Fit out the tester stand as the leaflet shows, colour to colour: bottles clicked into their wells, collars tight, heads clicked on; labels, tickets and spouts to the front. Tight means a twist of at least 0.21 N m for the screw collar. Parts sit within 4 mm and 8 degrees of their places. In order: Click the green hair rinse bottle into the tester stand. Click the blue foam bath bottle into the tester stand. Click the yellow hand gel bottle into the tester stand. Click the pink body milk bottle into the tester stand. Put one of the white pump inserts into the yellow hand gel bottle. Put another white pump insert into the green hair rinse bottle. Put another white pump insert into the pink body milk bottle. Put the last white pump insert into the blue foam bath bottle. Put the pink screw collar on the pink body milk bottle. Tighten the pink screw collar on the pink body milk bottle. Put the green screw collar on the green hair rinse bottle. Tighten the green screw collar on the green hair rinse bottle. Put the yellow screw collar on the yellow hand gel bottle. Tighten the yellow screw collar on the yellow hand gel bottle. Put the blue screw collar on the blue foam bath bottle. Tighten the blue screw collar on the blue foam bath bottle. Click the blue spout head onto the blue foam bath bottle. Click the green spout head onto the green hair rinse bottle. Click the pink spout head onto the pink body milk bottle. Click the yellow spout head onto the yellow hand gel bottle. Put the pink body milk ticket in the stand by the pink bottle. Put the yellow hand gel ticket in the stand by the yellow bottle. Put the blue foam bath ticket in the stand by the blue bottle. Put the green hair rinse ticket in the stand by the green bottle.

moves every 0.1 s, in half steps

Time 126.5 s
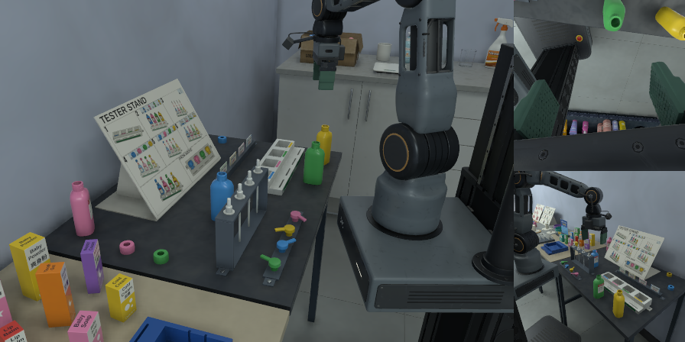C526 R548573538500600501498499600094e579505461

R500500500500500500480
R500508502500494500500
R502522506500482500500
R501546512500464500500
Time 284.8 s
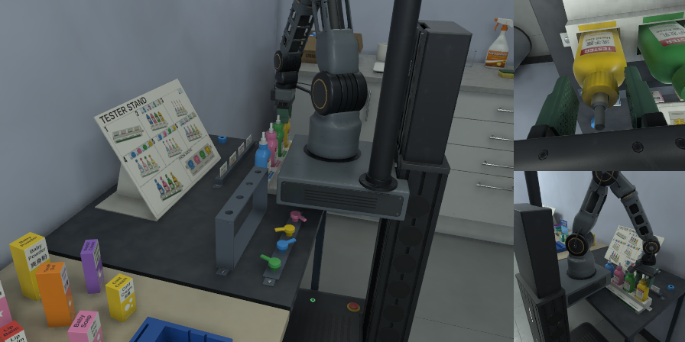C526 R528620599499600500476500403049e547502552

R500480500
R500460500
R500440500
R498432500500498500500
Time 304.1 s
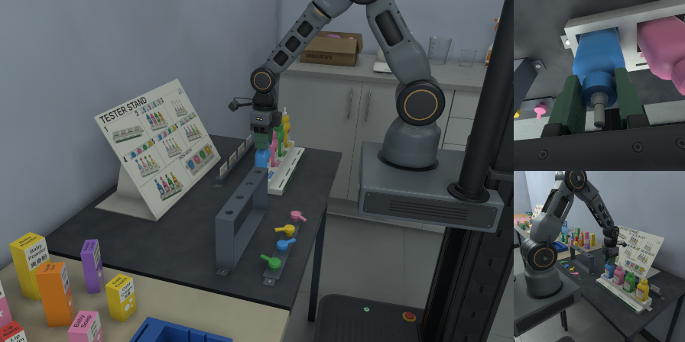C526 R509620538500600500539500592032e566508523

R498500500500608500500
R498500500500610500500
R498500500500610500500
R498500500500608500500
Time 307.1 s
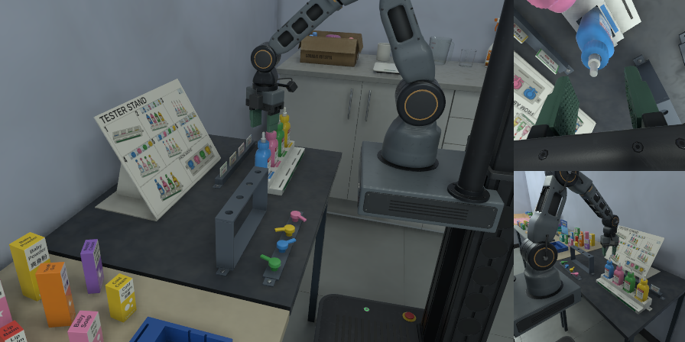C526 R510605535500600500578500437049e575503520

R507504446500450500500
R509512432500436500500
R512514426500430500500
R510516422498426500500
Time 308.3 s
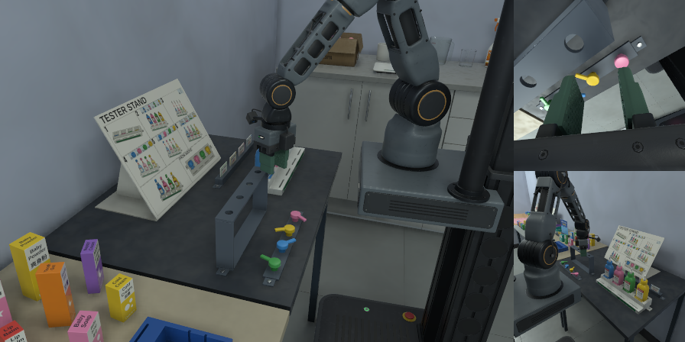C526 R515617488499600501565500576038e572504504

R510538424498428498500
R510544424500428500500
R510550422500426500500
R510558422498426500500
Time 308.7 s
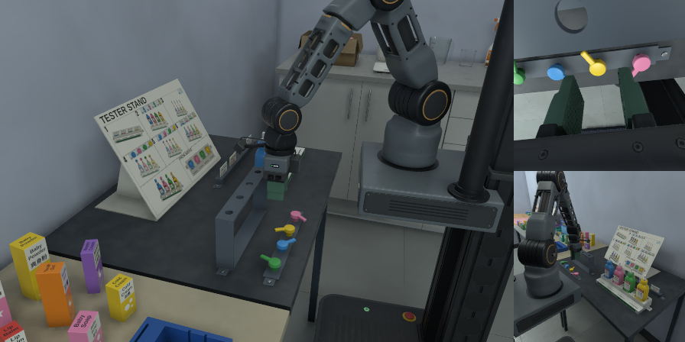C526 R517625474500600501524499597038e567509495

R510562424498428500500
R510564426498430500500
R509562430500434500500
R507550446500448500500
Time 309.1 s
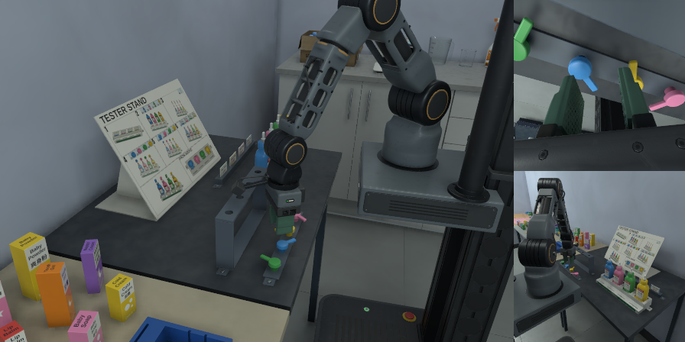C526 R519638459500600501473499596038e560518484

R504534464498464500500
R503516482498482500500
hold
hold
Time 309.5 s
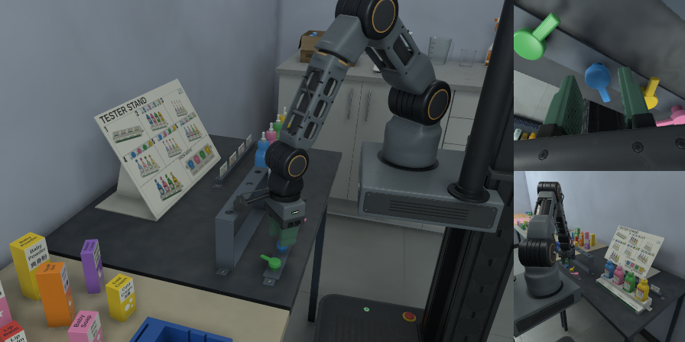C526 R520642454500600500458500591038e558522480

hold
R500512500
R502524498
R502530498
R500528498
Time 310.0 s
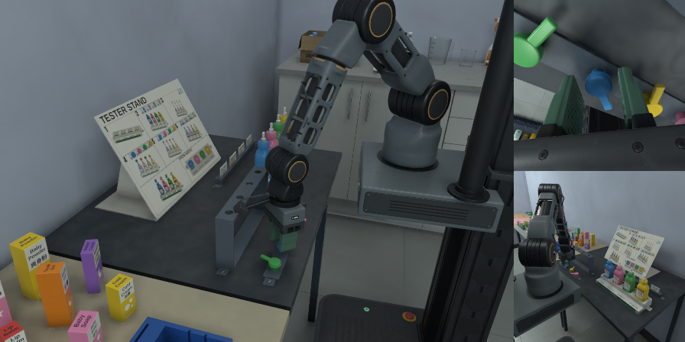C526 R520646454500600500458500591038e557524479

R500518500
hold
hold
R500498500500502500479
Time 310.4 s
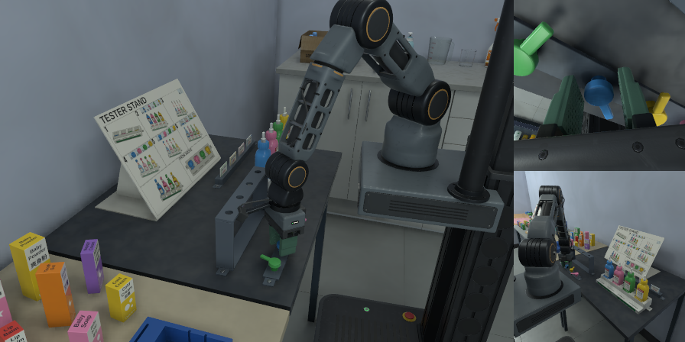C526 R520649454500600500458500591038e556526478

hold
hold
hold
hold
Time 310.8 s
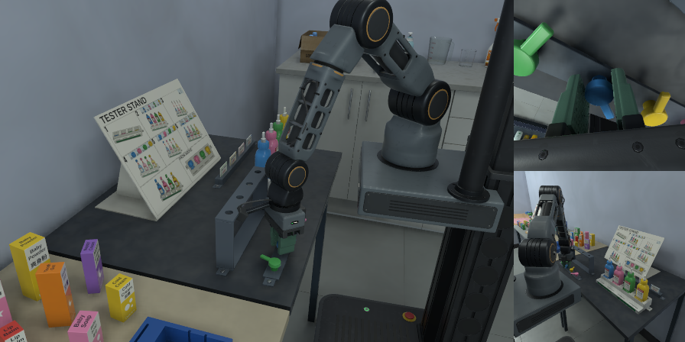C526 R520649453500600500459500591026e556526478

hold
R500498500
R500484500
R500468504
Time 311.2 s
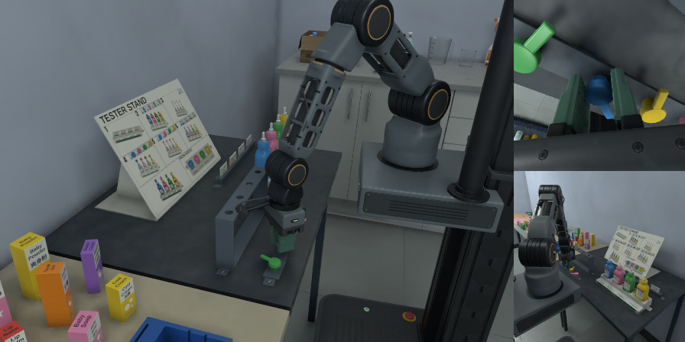C526 R520646453500600500459500591025e556525478

R499458516500504500500
R497454530500508500500
R494446548500514500500
R491436566500520500500
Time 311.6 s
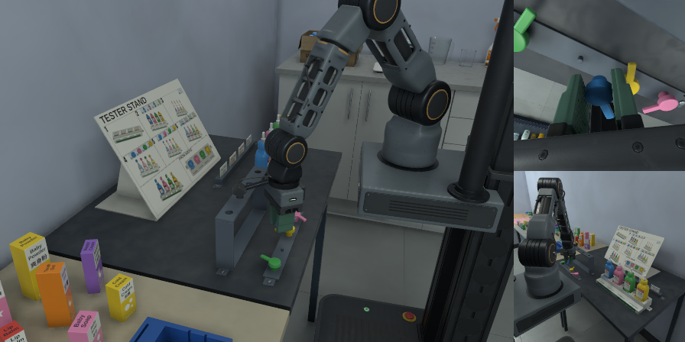C526 R519636461499600500465500594025e560518484

R490430576500522500500
R490430582500524500500
R488434585500526498500
R488440589502526498500
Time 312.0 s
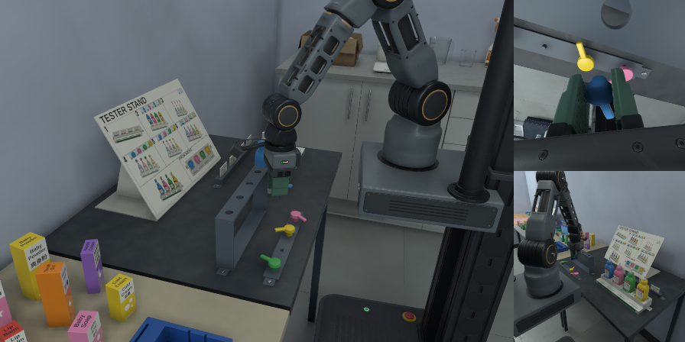C526 R517622478500600499483501599025e568508497

R487448595502528500500
R485456599502528500500
R485462601500530500500
R485468603500530500500
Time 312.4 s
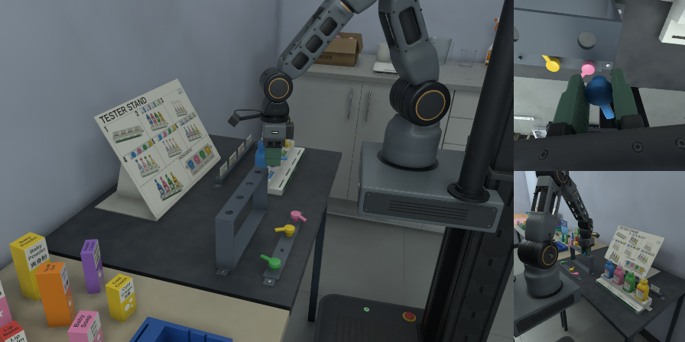C526 R514613499499600499504501600025e574504507

R487472605502532500500
R485474605502532498500
R485476605502532500500
R485476605502530500500
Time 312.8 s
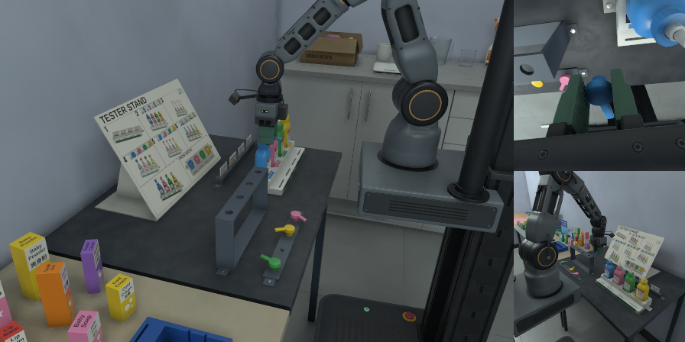C526 R512607521499600499526501597025e576502514

R487478599502528500500
R486482589502526500500
R489490566502518500500
R494498540500512500500
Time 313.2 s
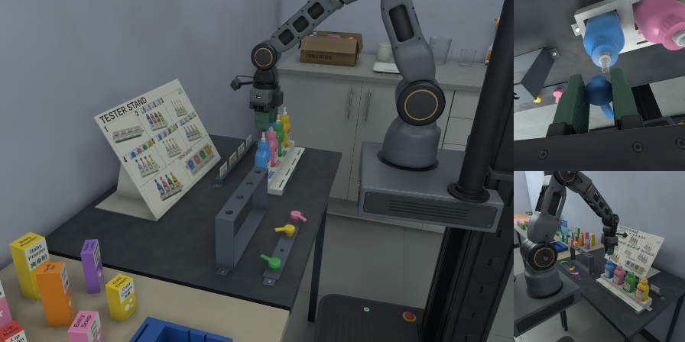C526 R509604537499600500541500591025e575503520

R497502518
hold
hold
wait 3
R500500498
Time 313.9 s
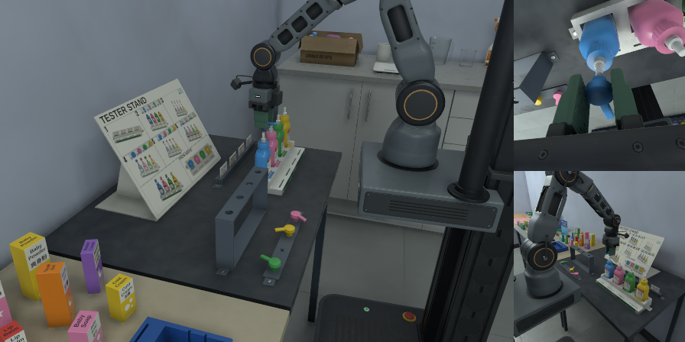C526 R509604538500600500542500591025e575503521

hold
R498498498
hold
R500500500
hold
